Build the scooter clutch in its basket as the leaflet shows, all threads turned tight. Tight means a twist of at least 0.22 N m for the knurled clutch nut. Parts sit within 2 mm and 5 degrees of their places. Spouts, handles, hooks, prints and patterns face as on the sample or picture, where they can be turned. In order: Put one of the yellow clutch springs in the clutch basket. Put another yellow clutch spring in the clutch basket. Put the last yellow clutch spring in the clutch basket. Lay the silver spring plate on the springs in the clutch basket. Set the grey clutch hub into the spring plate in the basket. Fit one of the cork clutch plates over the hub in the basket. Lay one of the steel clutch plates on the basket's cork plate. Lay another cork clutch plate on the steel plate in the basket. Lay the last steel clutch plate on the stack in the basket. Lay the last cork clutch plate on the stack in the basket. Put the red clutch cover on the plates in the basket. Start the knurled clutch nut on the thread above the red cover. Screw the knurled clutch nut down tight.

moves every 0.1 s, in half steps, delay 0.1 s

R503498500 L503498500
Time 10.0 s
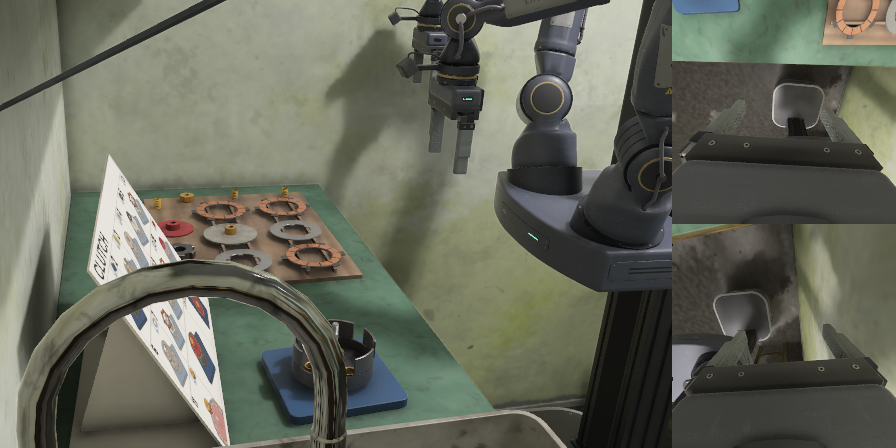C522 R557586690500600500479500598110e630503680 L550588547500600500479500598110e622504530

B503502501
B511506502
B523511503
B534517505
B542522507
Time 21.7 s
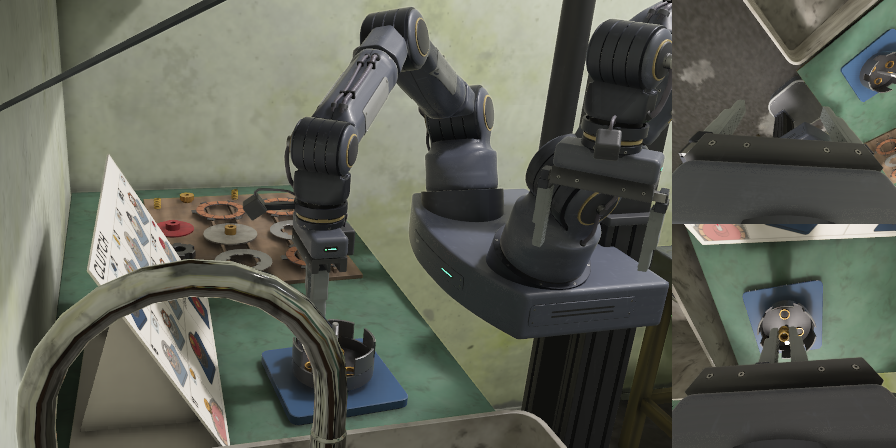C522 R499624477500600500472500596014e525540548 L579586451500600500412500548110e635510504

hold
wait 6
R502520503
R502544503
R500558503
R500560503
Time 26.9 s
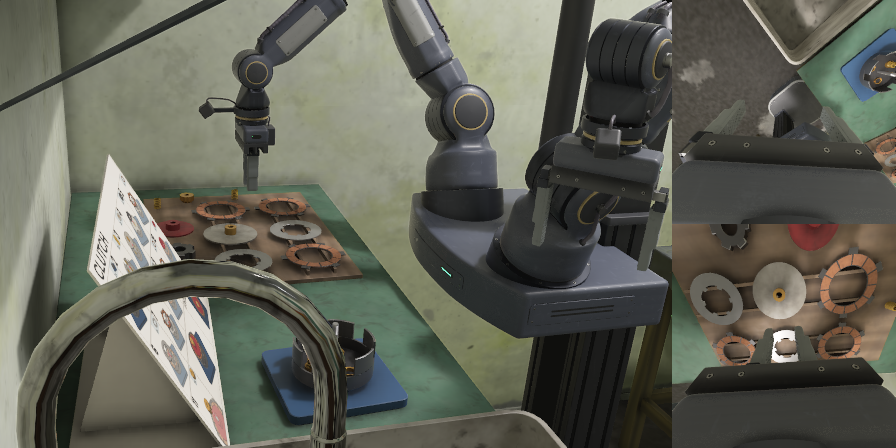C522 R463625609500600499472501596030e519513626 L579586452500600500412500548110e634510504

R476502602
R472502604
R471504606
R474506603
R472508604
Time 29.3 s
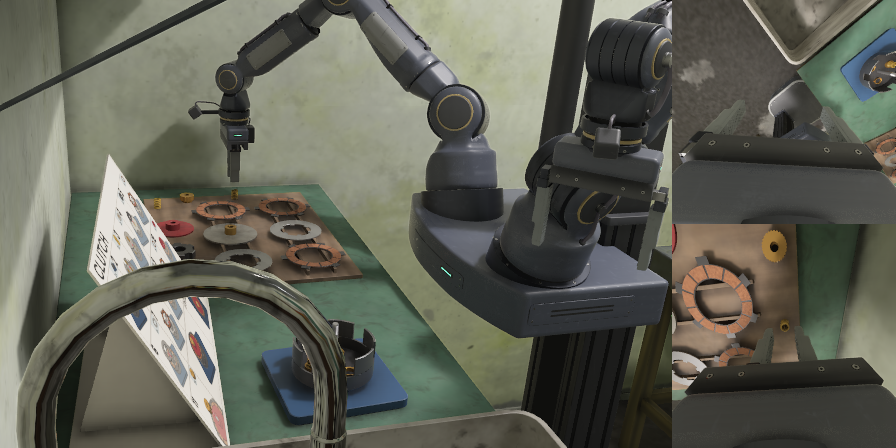C522 R449640661500600500472500596030e507532645 L579586452500600500412500548110e634510504

R506536501
R503526500
R502514499
R500504500
hold
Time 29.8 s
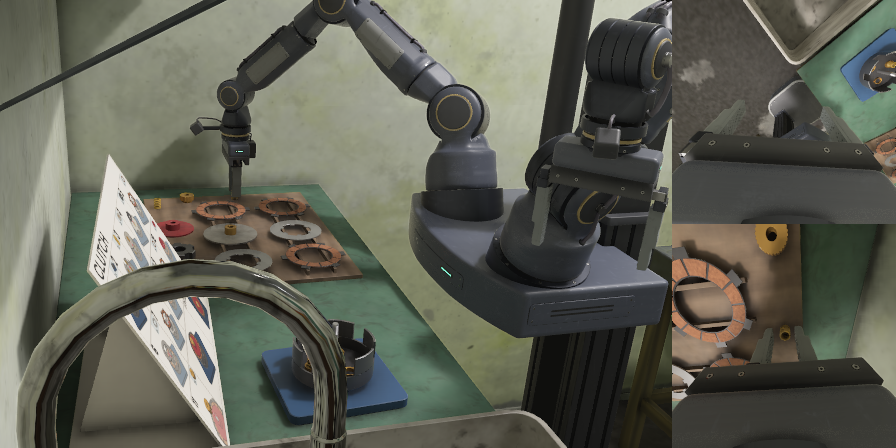C522 R449648661500600500472500596030e504536646 L579586452500600500412500548110e634510504

hold
R502498499500500500470
hold
hold
hold
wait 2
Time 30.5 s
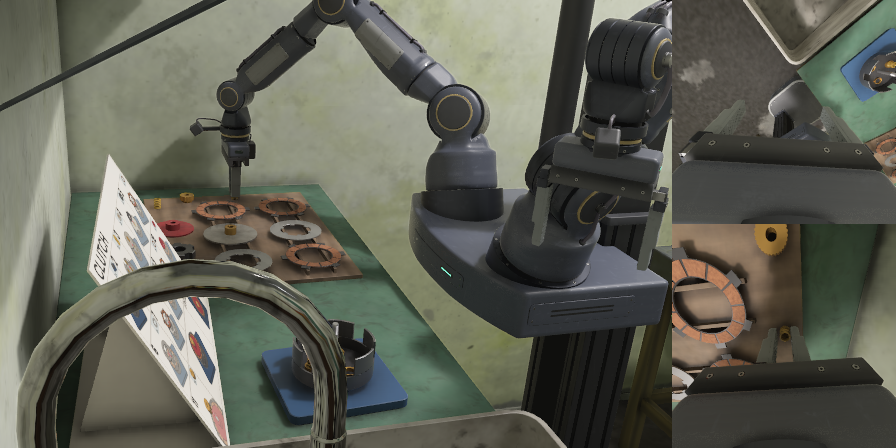C522 R449649661500600500472500596015e504536646 L579586452500600500412500548110e634510504

hold
hold
R503480500
R503458498
R504430492
R509412481502498499500
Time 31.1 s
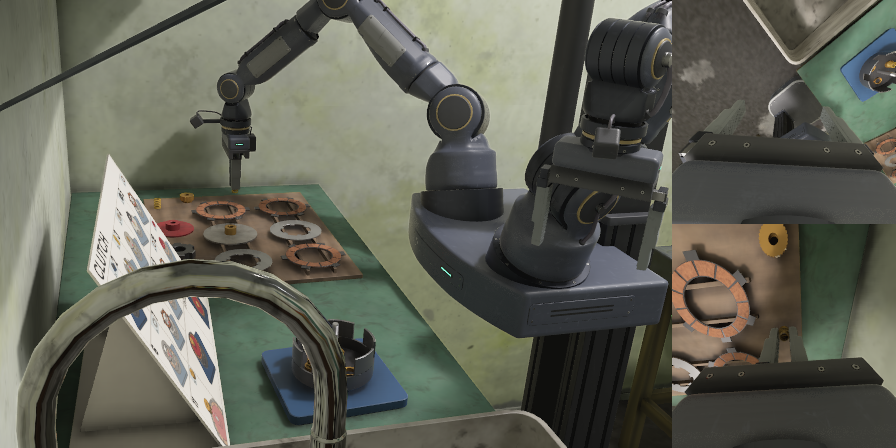C522 R449642661500600500472500596014e506533646 L579586452500600500412500548110e634510504

R517420455500492500500
R527438426500488500500
R531458408500488500500
R534474404500488500500
R534486398499486498500
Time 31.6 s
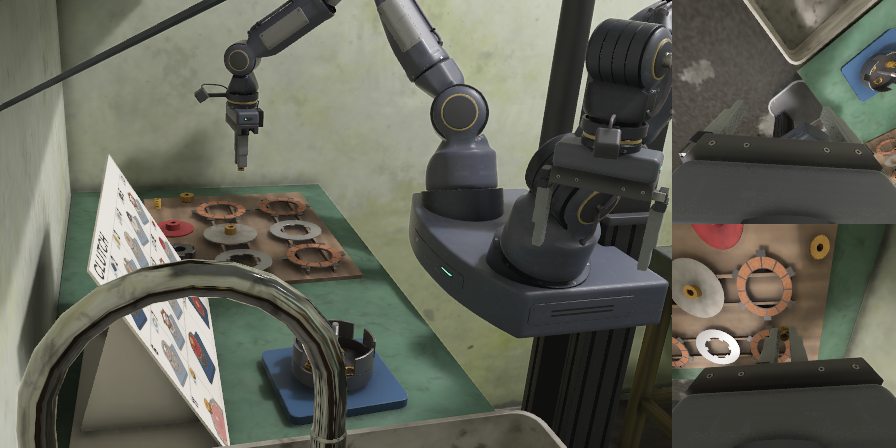C522 R455625643499600500464500593014e516519639 L579586452500600500412500548110e634510504

R536492400499486498500
R536494397500486500500e516482481
R537492398500486500500e513486481
R537494398499486498500
R534494398499486498500
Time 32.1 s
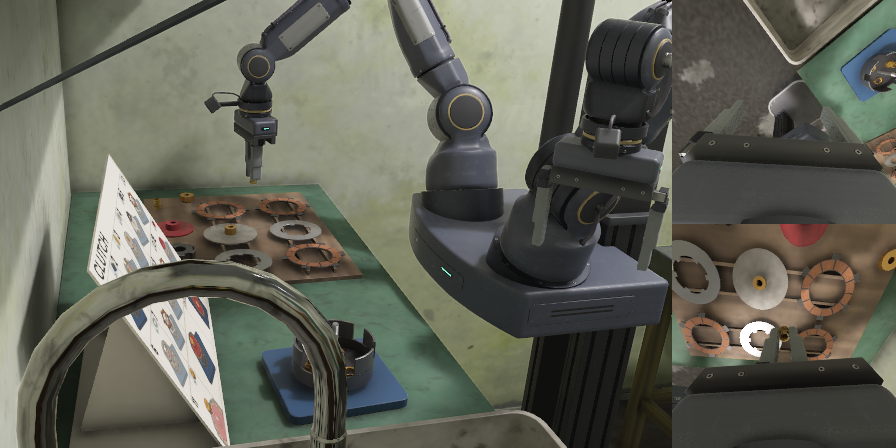C522 R465623615500600501452500588014e522513632 L579586452500600500412500548110e634510504

R534492398500486500500
R536492400498486501500
R536494400498488501500
R534494401500488500500
R536494400499486498500
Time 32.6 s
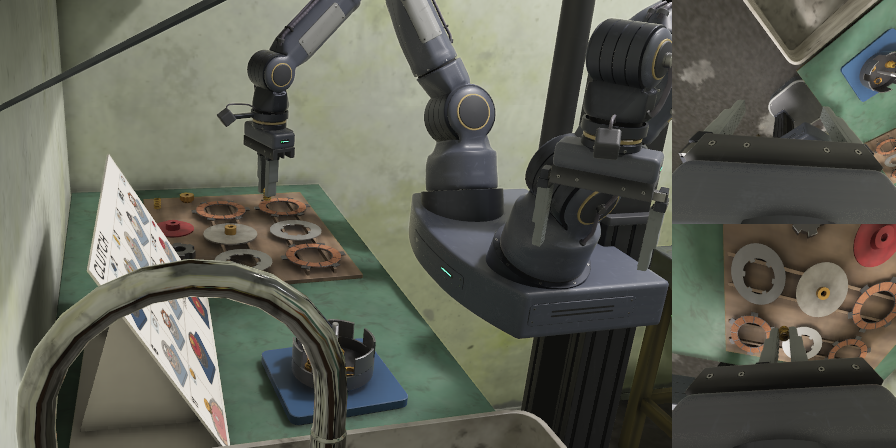C522 R474622587499600500441499581014e522511623 L579586452500600500412500548110e634510504

R537494398499486498500
R536494397500486500500
R534492401500486500500
R536492400499486498500
R536494400497486500500
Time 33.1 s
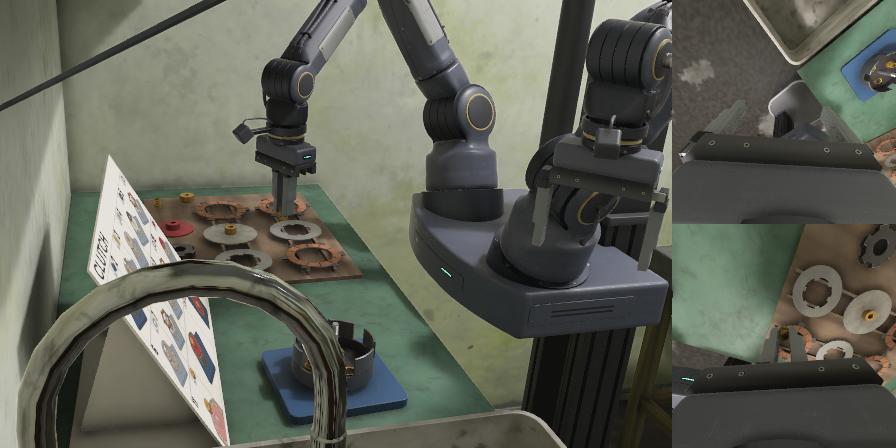C522 R484620559500600501431499572014e519511609 L579586452500600500412500548110e634510504

R534494401498486501500
R534492401500486500500
R534492401500488500500
R537494398498486501500
R537494398498486501500
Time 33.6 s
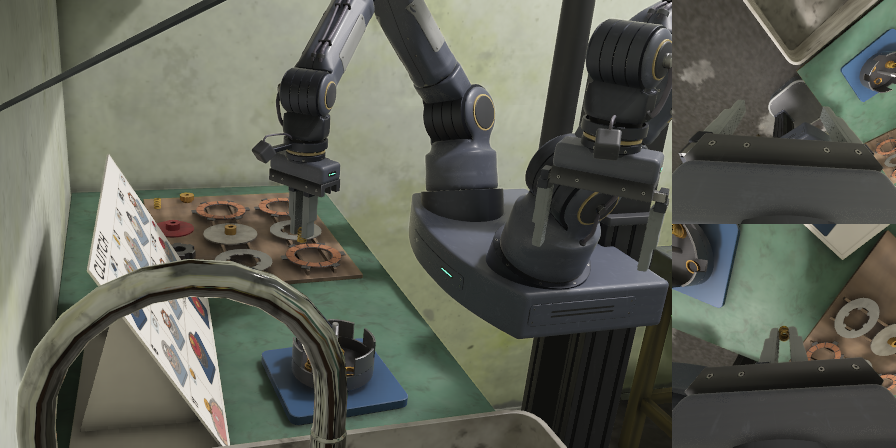C522 R493618530500600501422500562014e517515592 L579586452500600500412500548110e634510504

R535494402500486500500
R535494402499486498500
R534494404497488500500
R536496400498488501500
R533504406498488501500
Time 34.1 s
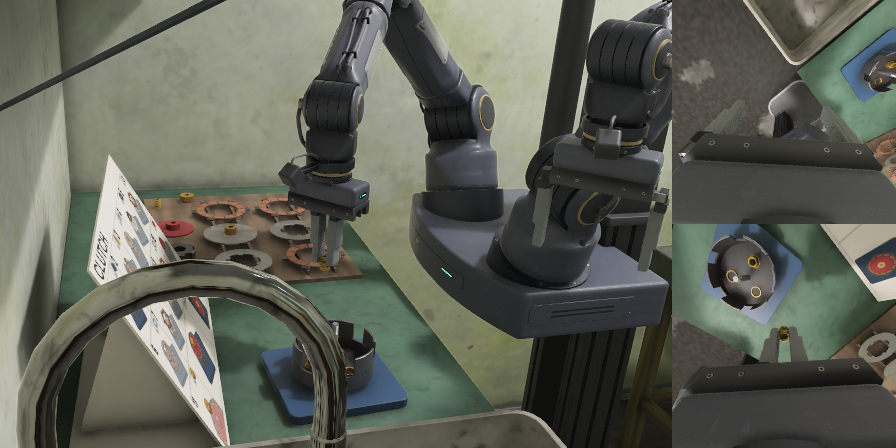C522 R503617502500600500414500552014e518522572 L579586451500600500412500548110e634510504

R527522428
R517534453
R508530477500498500500
R504516495
R502506503
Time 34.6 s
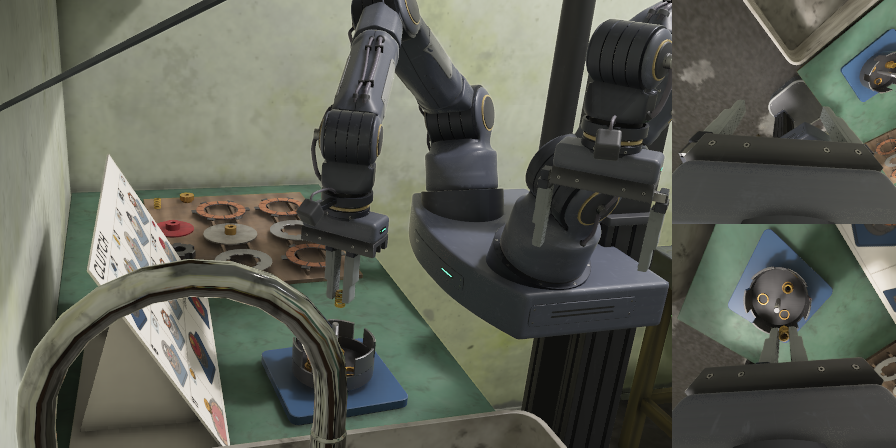C522 R508623487500600501412500547014e521532557 L579586451500600500412500548110e635510504

hold
R500498503
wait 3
R501500504
hold
R501498504
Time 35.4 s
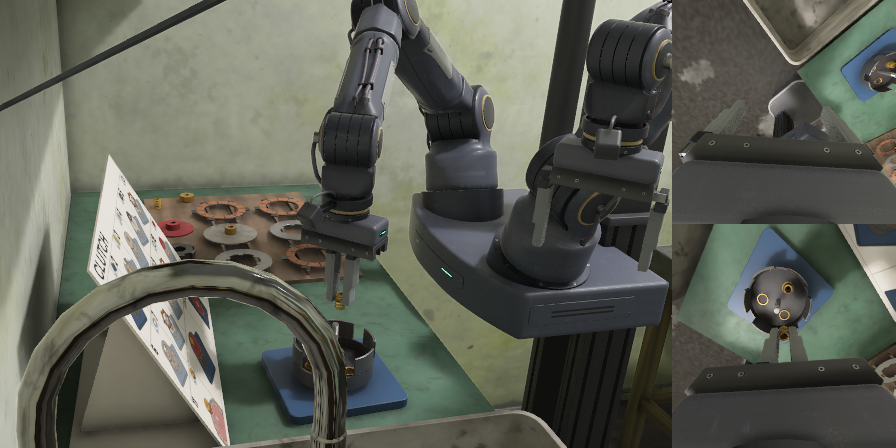C522 R508624487500600501412500547014e521532557 L579586451500600500412500548110e635510504

hold
hold
hold
R501520502
R501542502
R502556503
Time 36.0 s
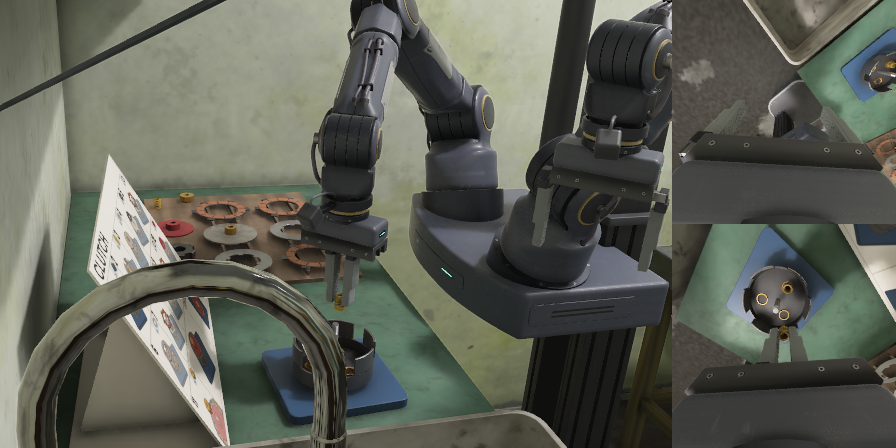C522 R508626487500600500412500547014e521533557 L579586452500600500412500548110e635510504

R501560502
R500554503498500501500
R500546503
R502532503
R501520502
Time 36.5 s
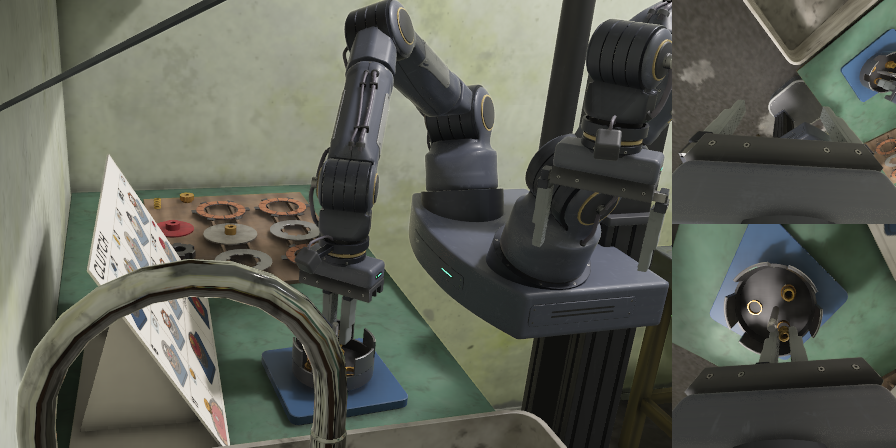C522 R508641488500600500412500547014e519540552 L579586451500600500412500548110e635510504

R501508502
hold
hold
R501500502500500500510
R501500502500500500509
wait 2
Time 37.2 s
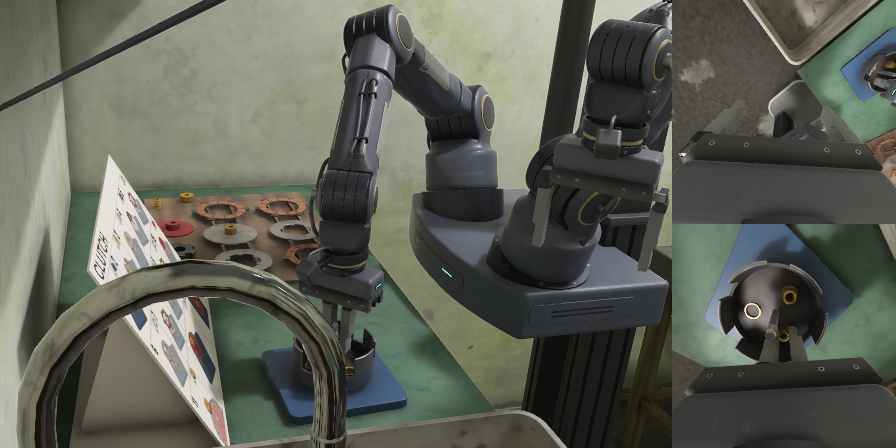C522 R508644487500600500412500547014e519541552 L579586451500600500412500548110e635510504

hold
hold
R501486504
R501464504
R501436502
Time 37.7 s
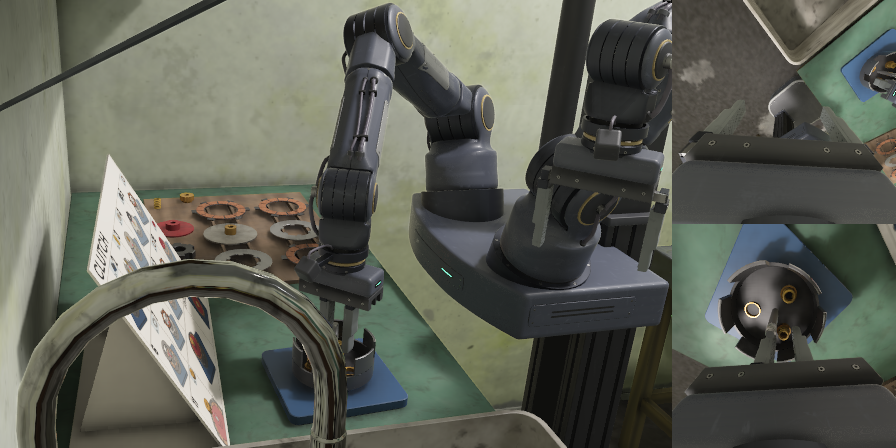C522 R508642488500600500412500547023e519541552 L579586451500600500412500548110e635510504

R501412502e504464526
R490408520500502500507
R469430552500506500500
R452456577498508501500
R446482589497512502500
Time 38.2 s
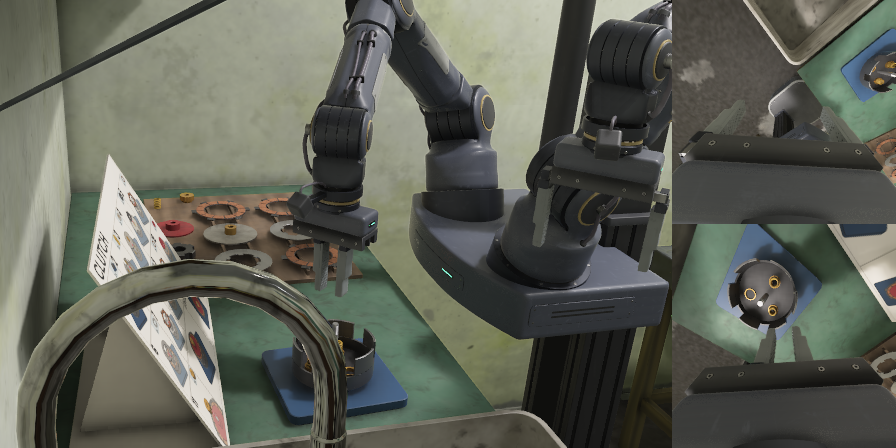C522 R503622495500600500413500550023e519530562 L579586451500600500412500548110e635510504

R444496593497516502500
R442502594497516502500
R441502593497516502500
R441502593497516502500
R442502594497516502500
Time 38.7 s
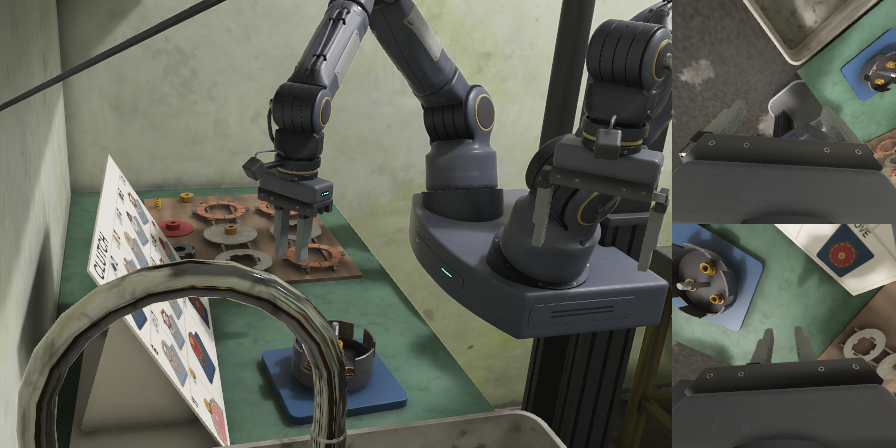C522 R487622520497600496421500562030e514521581 L579586451500600500412500548110e634510504

R441502595497516502500
R441502595497516502500
R441504593500516503500
R443502591500516503500
R443502591498516504500
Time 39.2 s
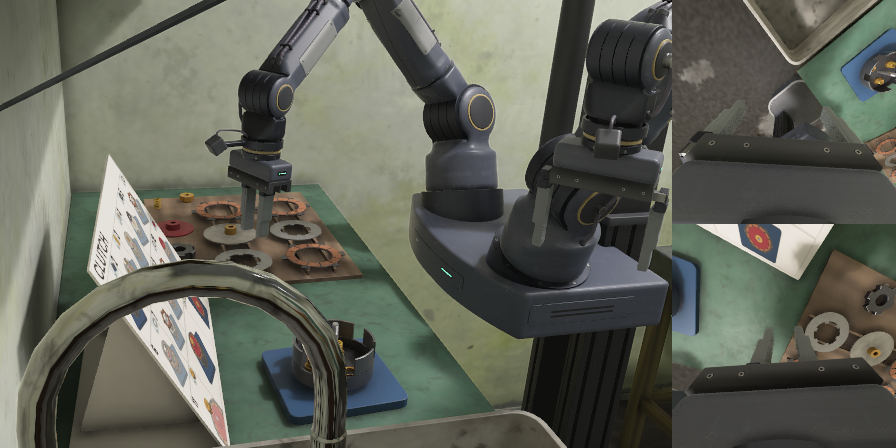C522 R470623545494600495432500573030e511518598 L579586452500600500412500548110e634510504

R441502595498516504500
R441502595498516504500
R441502593498516504500
R443502591498516504500
R442502594498516504500
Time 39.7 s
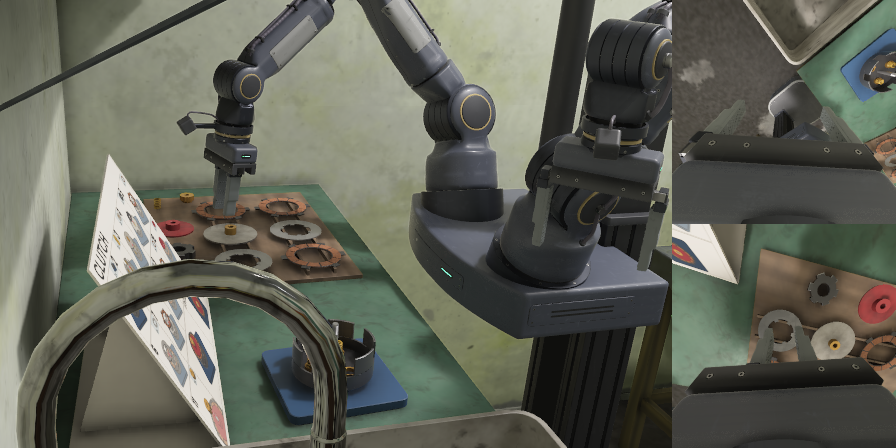C522 R454624570490599493444500583030e510518611 L579586452500600500412500548110e634510504

R441502595498516504500
R441502595498516504500
R443502591498516504500
R441502593498516504500
R441502593499516506500
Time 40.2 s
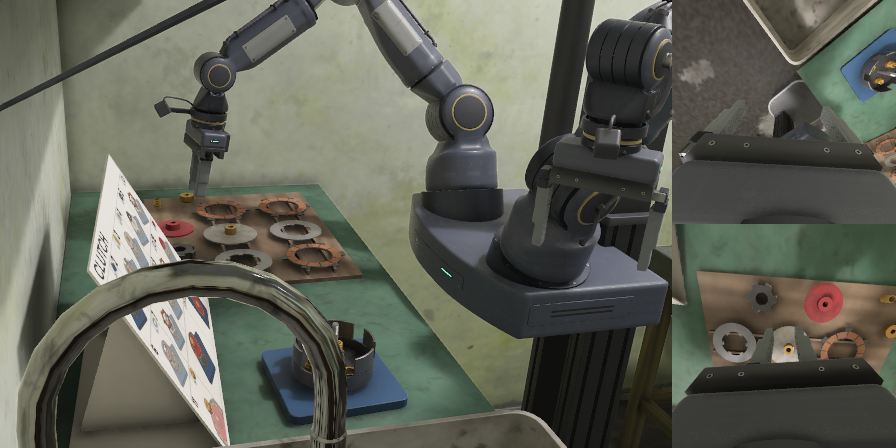C522 R437625596486599493457500590030e507522622 L579586452500600500412500548110e634510504

R443502591499516506500
R442502594499516506500
R443502591498516504500
R443504591498516504500
R445510590499514506500
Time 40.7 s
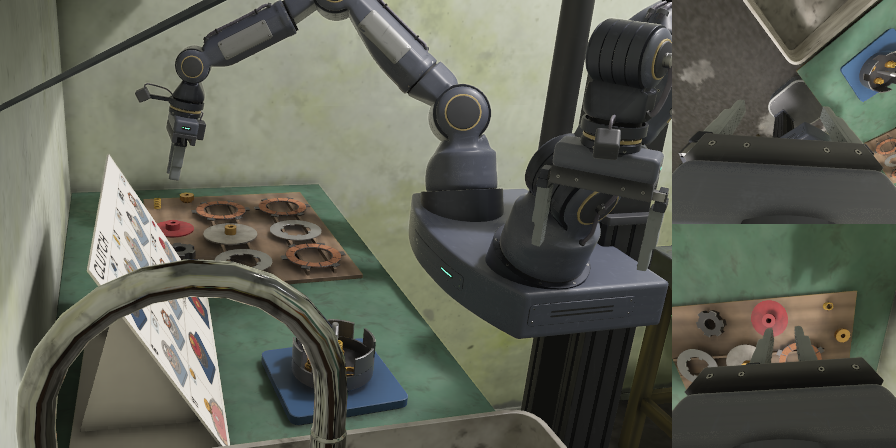C522 R421626622481598494472501596030e502530631 L579586452500600500412500548110e634510504

R445520590501512504500
R456534569500510503500
R475554543
R490552520501502502500
R498532507
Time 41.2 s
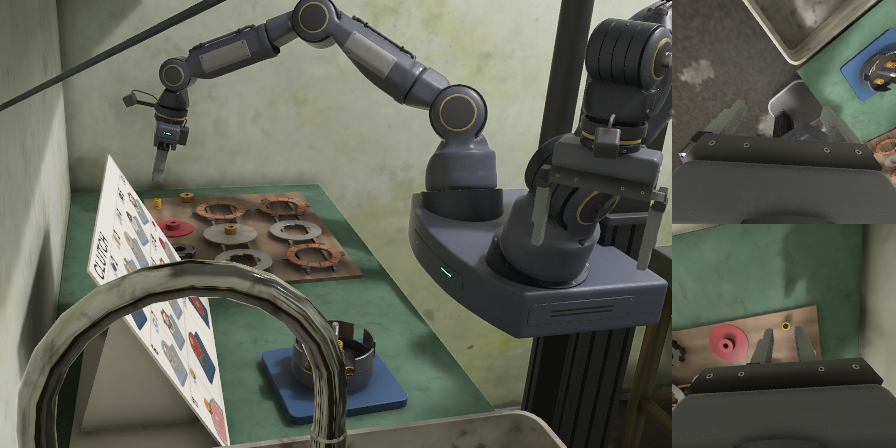C522 R409636640479598495480501598030e494545637 L579586452500600500412500548110e635510504

R500510500
hold
hold
R502498499
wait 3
R503498498
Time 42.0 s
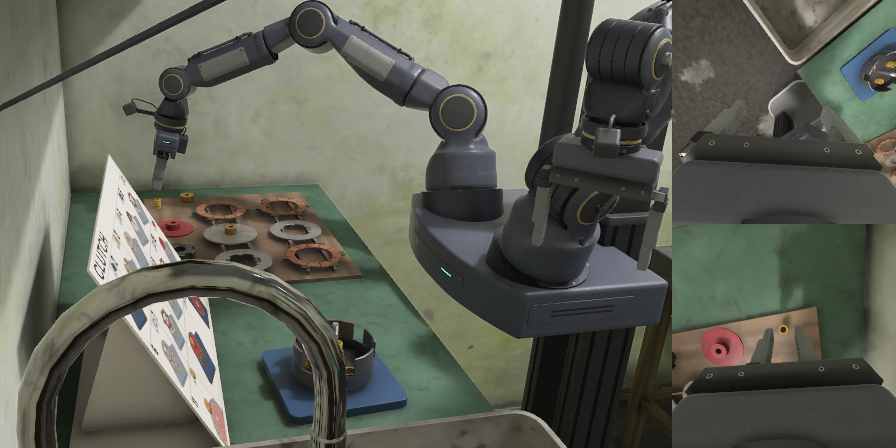C522 R409639640478598496480500598030e492548637 L579586452500600500412500548110e635510504

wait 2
R502498499
hold
R502500499
R503514500
R506528501
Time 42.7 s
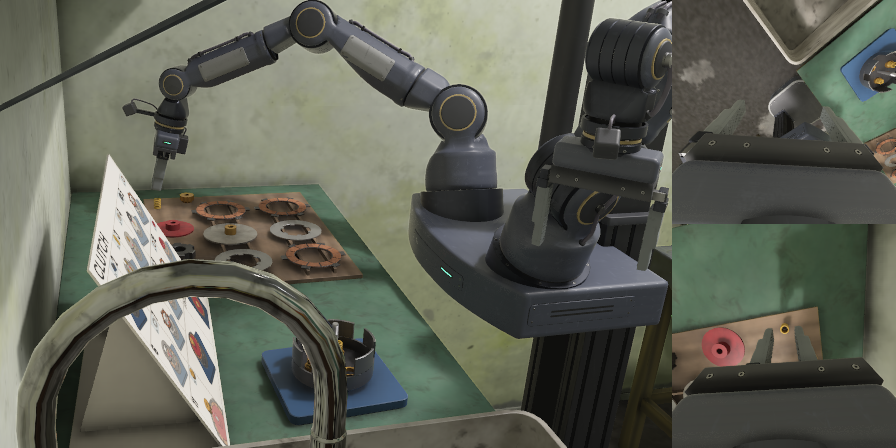C522 R409639640478597496480500598030e492548637 L579586452500600500412500548110e635510504

R506534501e495518511
R503532500
R503524500
R503514500
hold
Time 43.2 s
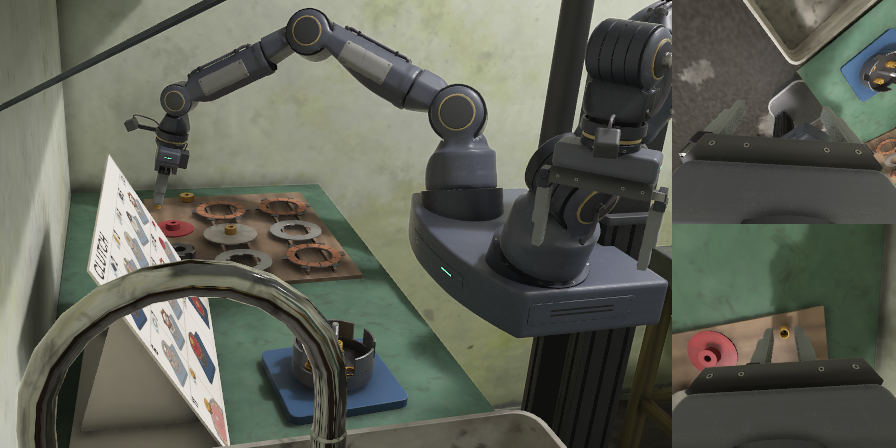C522 R409647640478598496480500598030e491552638 L579586452500600500412500548110e635510504

hold
R502498499500500500470
hold
hold
hold
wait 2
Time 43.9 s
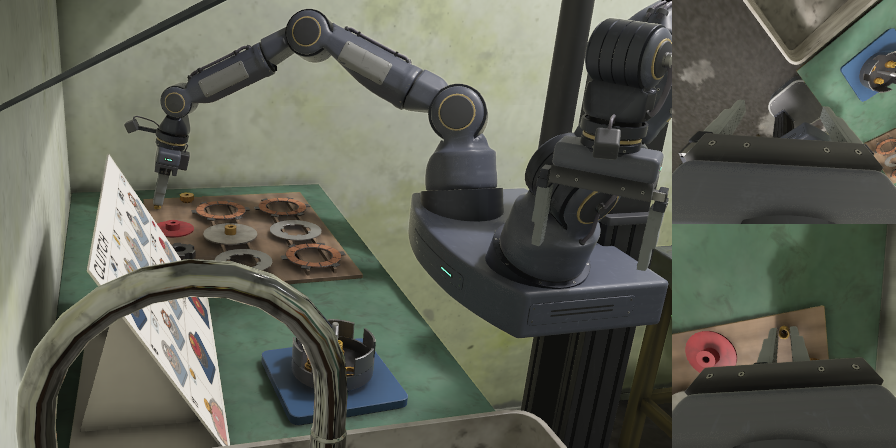C522 R409648640478598496480500598015e491553638 L579586452500600500412500548110e635510504

hold
hold
R501480502
R502458499
R505430494
R513412483500502500500
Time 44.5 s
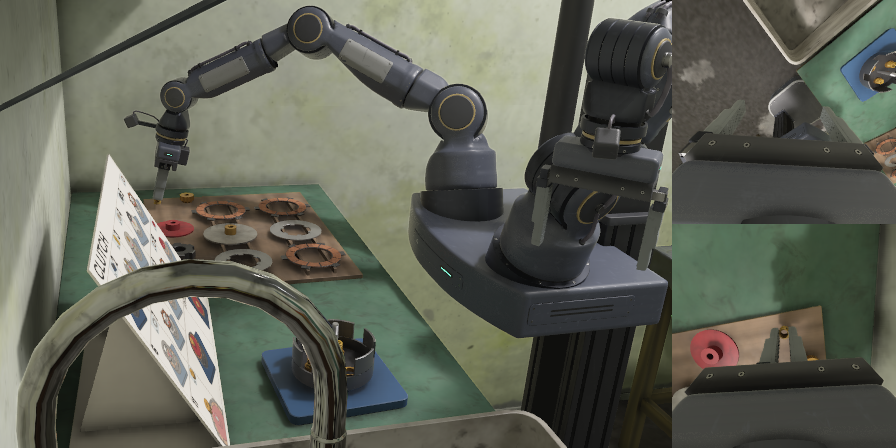C522 R409644640478597496480500598013e492550638 L579586452500600500412500548110e635510504

R528416460500506500500
R543440434500508500500
R551458418500508500500
R556474414500508500500
R558486410500510500500
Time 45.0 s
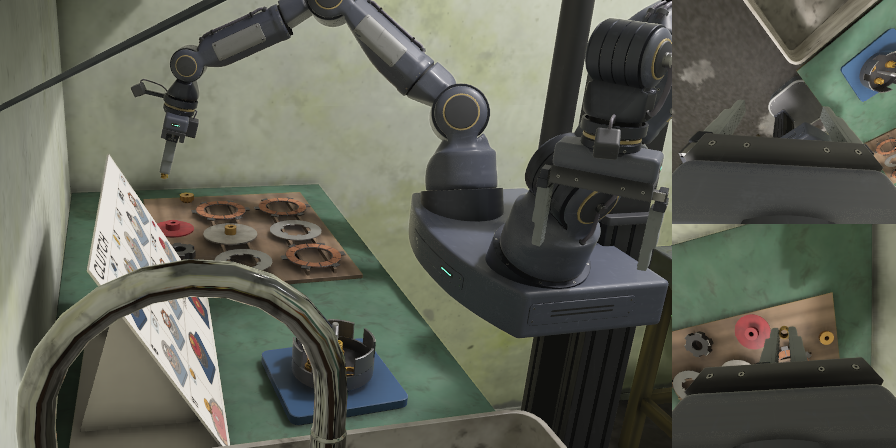C522 R418626626478597497485500599013e500532632 L579586452500600500412500548110e634510504

R559490407499510498500
R559492407499510498500
R558492413500510500500
R558494410500508500500
R559494407500508500500
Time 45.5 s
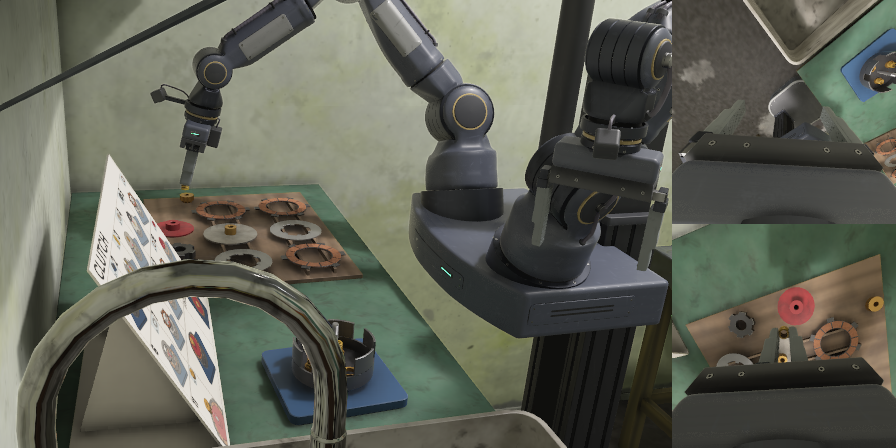C522 R433623601477597499495500600014e508520620 L579586452500600500412500548110e634510504

R557494411500510500500
R558492413500510500500
R558492410499510498500
R558494410499510498500
R557496411499510498500
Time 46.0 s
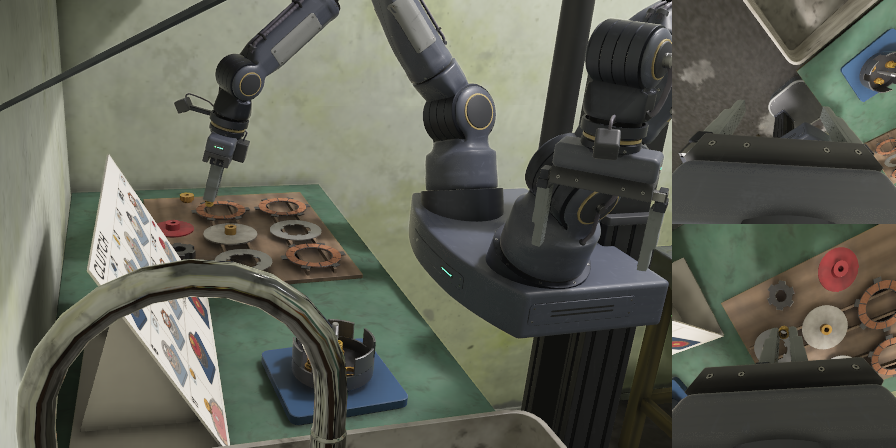C522 R449621576477597501504500600014e515514606 L579586452500600500412500548110e634510504

R557494411500508500500
R558492410500508500500
R559494412500510500500
R557494411497510500500
R558494410497510500500e522504449
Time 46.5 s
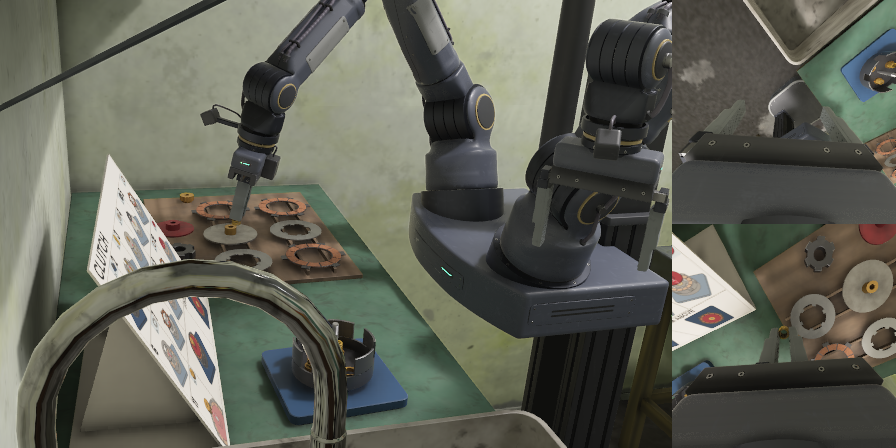C522 R465620551478597504513499599014e522512590 L579586452500600500412500548110e634510504

R558494413500510500500e524508448
R557492411500508500500
R557492411500508500500
R558494410498510501500
R558494410498510501500
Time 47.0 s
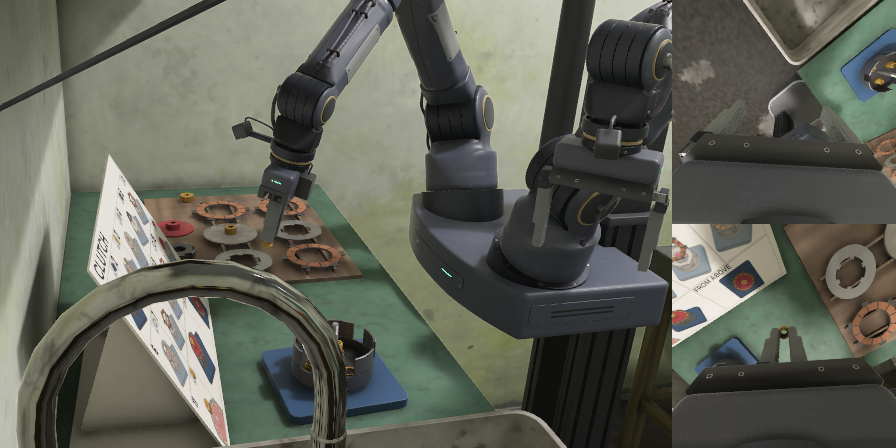C522 R481618526478597505522500598013e529514575 L579586451500600500412500548110e635510504

R556494414499510498500
R558494413499508498500
R558494410500508500500
R558492413500510500500
R558494413498510501500
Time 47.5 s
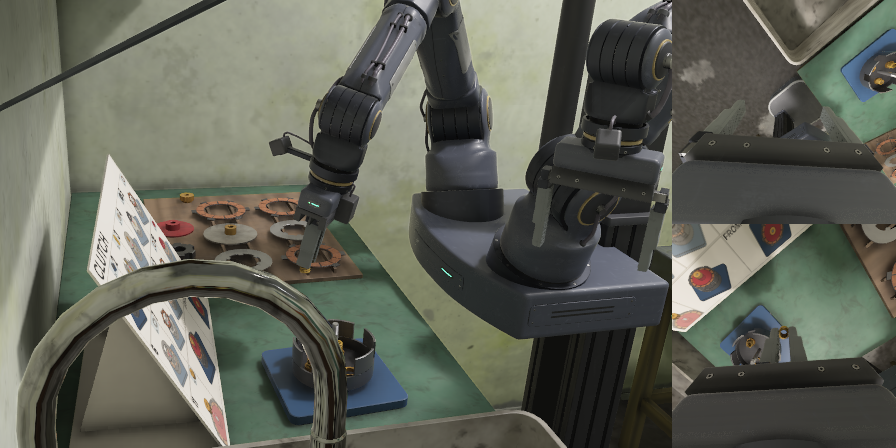C522 R496617501479597507531500595013e538521558 L579586451500600500412500548110e635510504

R558498410497508500500
R555506415499506498500
R542522435500504500500
R526534458
R516530481
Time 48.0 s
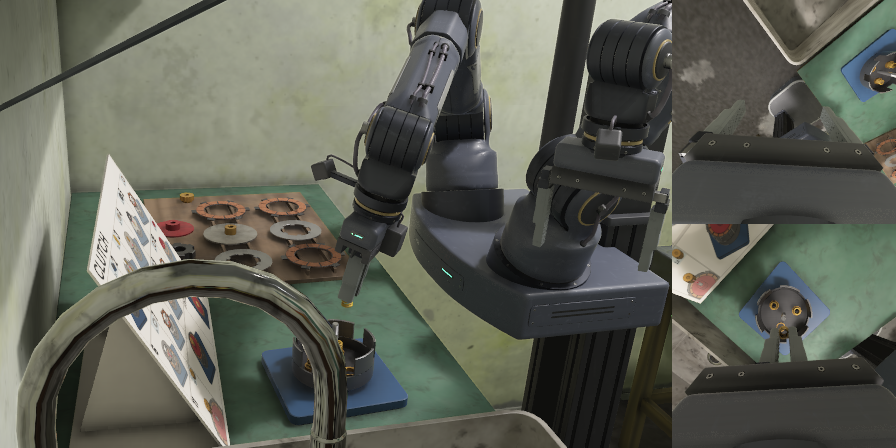C522 R511619477479597509538499592013e545534543 L579586451500600500412500548110e635510504

R506518495
hold
hold
R500498503
hold
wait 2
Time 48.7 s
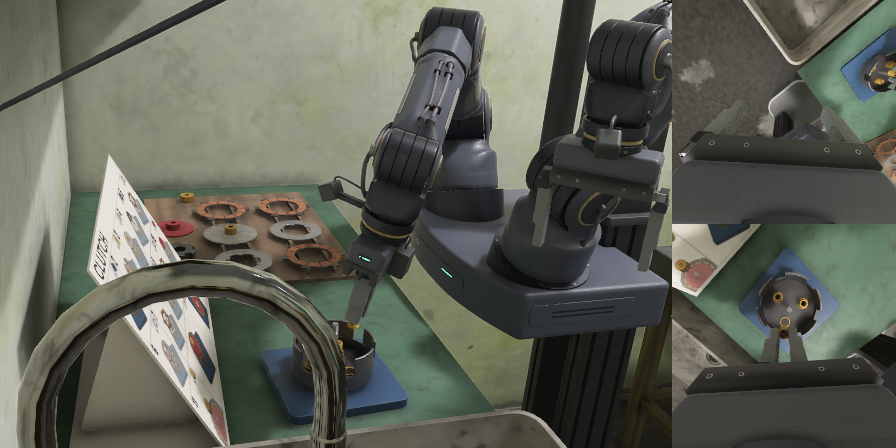C522 R513624475479597509538500593013e545538540 L579586451500600500412500548110e635510504

R501498504
hold
hold
R500498503
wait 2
R500520503
R500542503
R500558503
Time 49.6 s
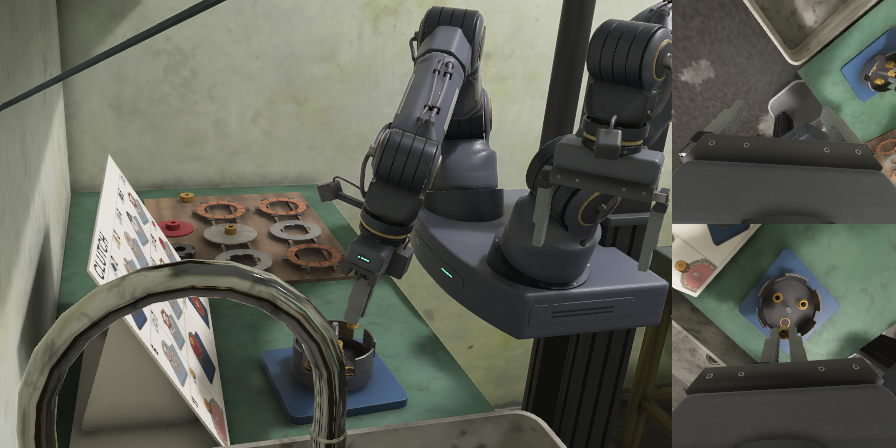C522 R512625475479597509538500593013e545538540 L579586452500600500412500548110e635510504

R501562502
R502556503
R501546504
R500534503
R500520500
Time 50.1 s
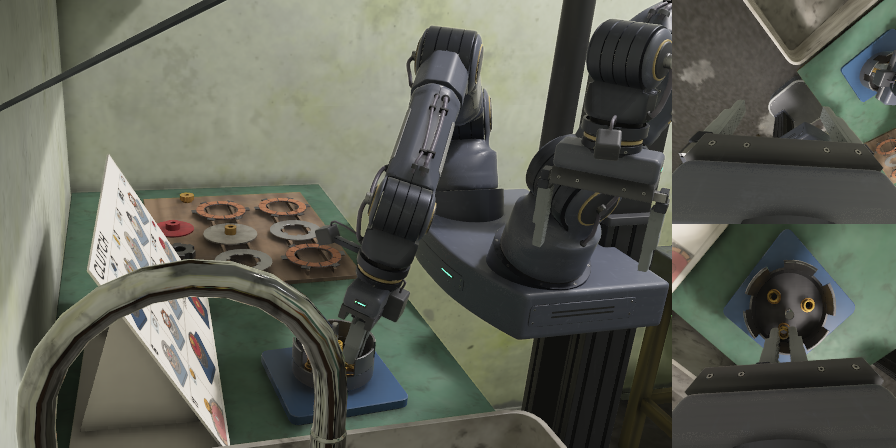C522 R512641475479597509538500593013e545545536 L579586451500600500412500548110e635510504

R500510503
hold
hold
hold
R501504502501500502510
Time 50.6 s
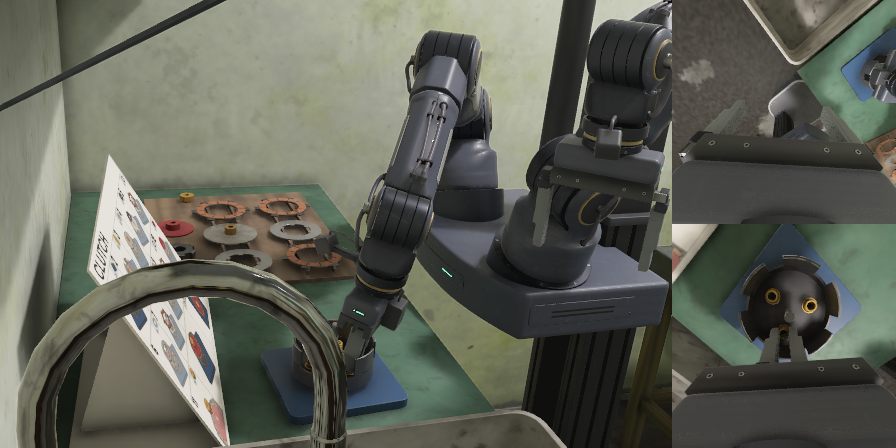C522 R512643475480598508538500592013e544546536 L579586452500600500412500548110e635510504

hold
hold
hold
hold
hold
R503496498
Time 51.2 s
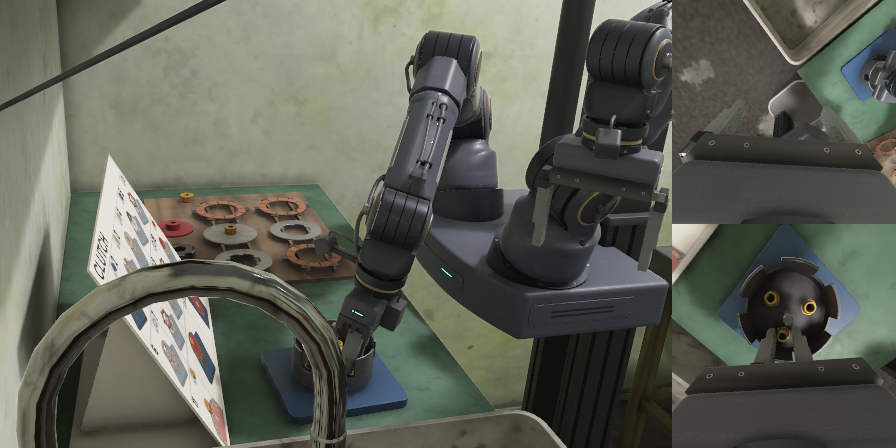C522 R512643476479597508539500592023e544546536 L579586452500600500412500548110e635510504

R503480498
R503454498
R503422500
R499406508500500500517
R486420538499498498500
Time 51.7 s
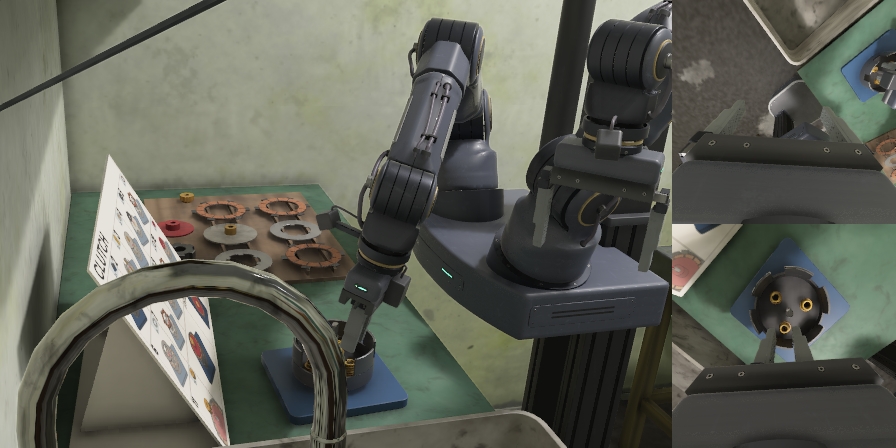C522 R512631475479597508538500592023e545542538 L579586451500600500412500548110e635510504

R471442568500494497500e477430557
R461470588500492497500
R458492595499490496500
R456502596498488494500
R456502596499488496500
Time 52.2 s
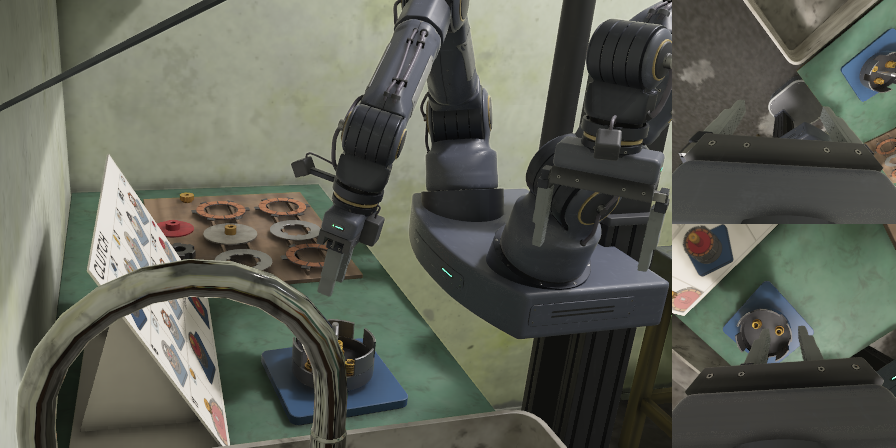C522 R503621495482598506532500595040e540525553 L579586452500600500412500548110e635510504

R458502598499488496500
R459504597499488496500
R456504599499488496500
R456504596499488496500
R456504599499488496500
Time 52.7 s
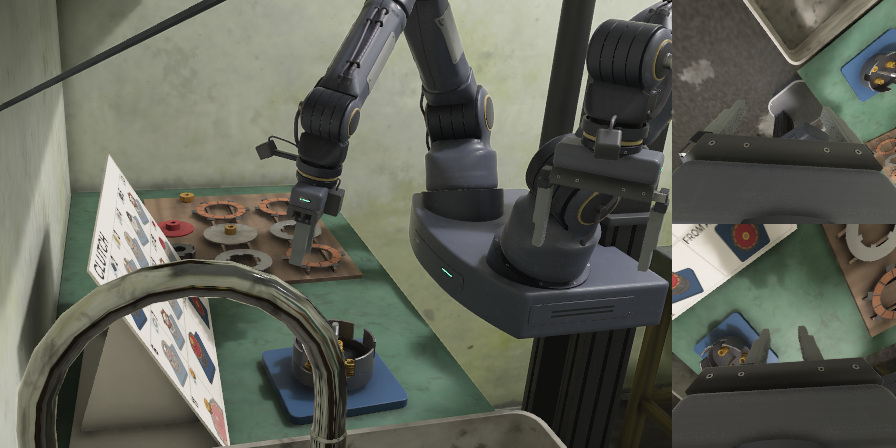C522 R491623522486599503520500598040e530515571 L579586451500600500412500548110e634510504

R459502597499490496500
R458502598501490494500
R456504596501488494500
R456504596499488496500
R459502597499488496500
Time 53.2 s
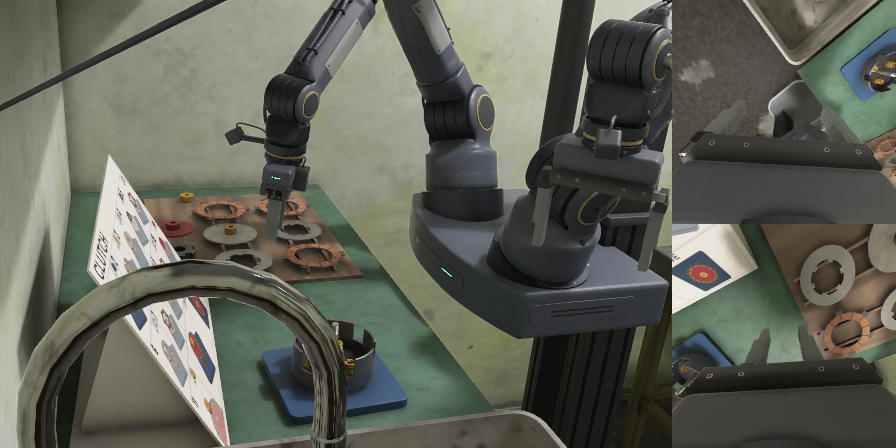C522 R479624548490600501509500600040e522512590 L579586452500600500412500548110e634510504

R458502598501488494500
R458504598501488494500
R458504598501488494500
R458504598501488494500
R459506597500488497500
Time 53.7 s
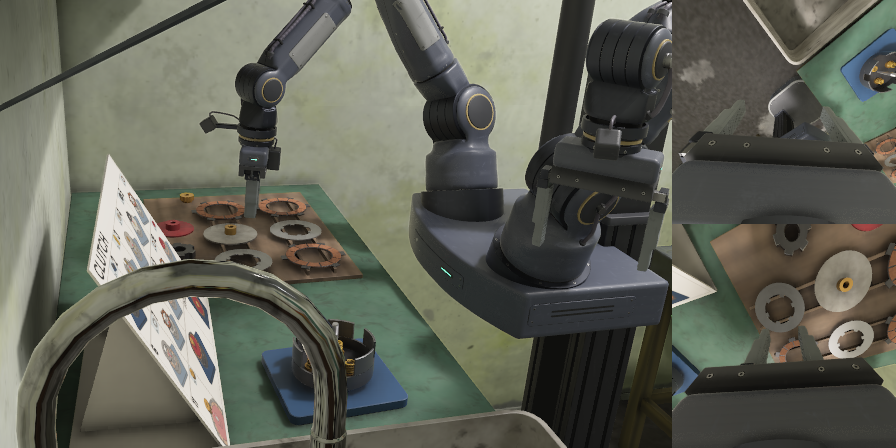C522 R467625575496600500497500600040e516513607 L579586452500600500412500548110e634510504

R459510597500488497500
R458518595502490496500
R462530587502492496500
R475546561500494497500
R488554528
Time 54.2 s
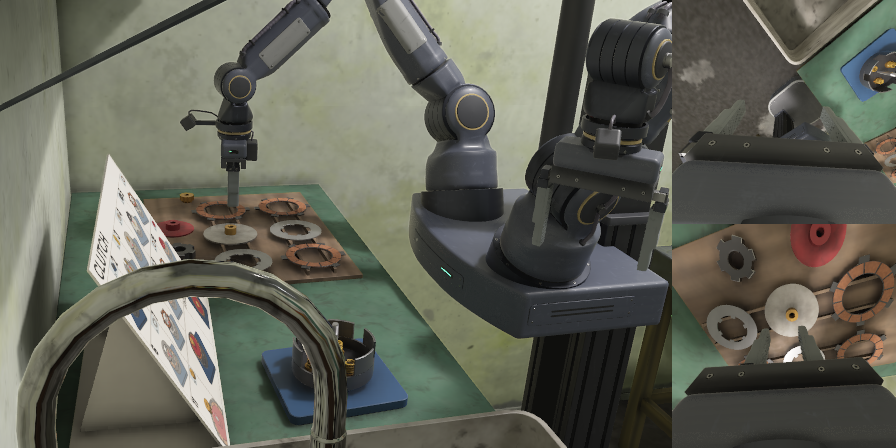C522 R455631600500600500488500599040e510518619 L579586452500600500412500548110e634510504

R497542510
R500520503
R501506502
hold
hold
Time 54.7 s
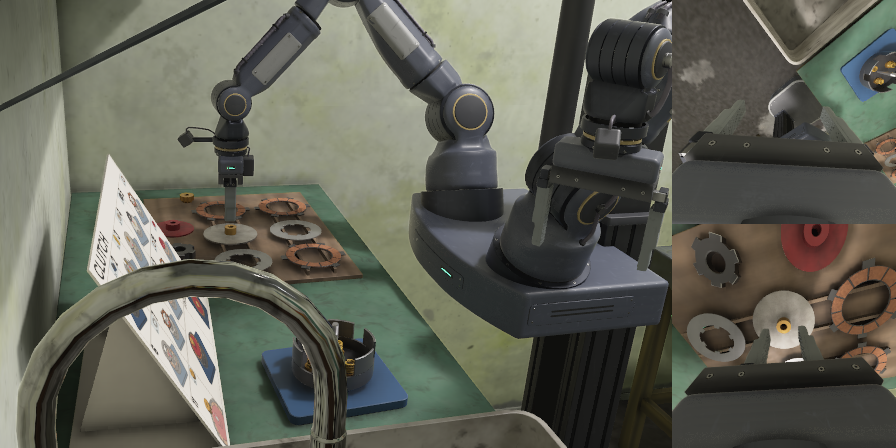C522 R454639602500600500487500599040e505523620 L579586452500600500412500548110e634510504

hold
hold
R502498499
R503498498
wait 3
R503514500
R503528500
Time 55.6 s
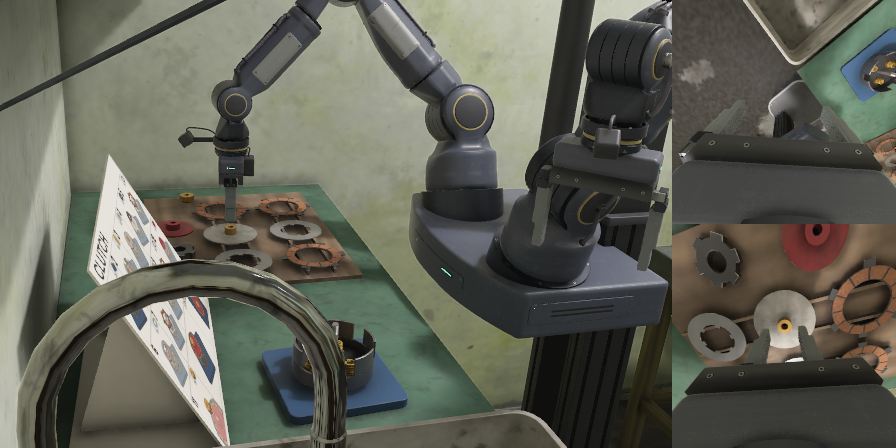C522 R455639602500600500487500599040e505523619 L579586452500600500412500548110e634510504

R501532502
R501528502
R501522502
R503514500
hold
